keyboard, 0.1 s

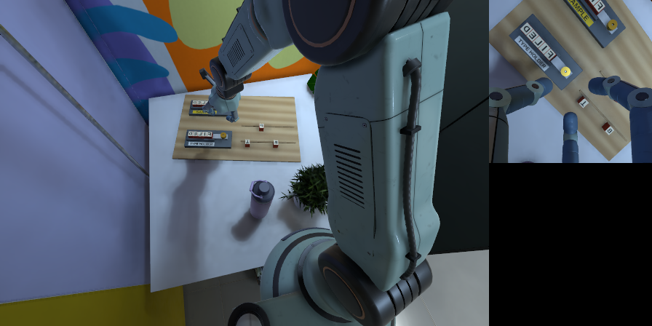R -76 568 489, -18 93 32, 95 8 31, 46, tips 0 -31 147, 27 16 146, -27 15 146. Base. Head -12 63. Camera 1545, 0 89 45, 100 0 0

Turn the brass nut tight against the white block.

> a1
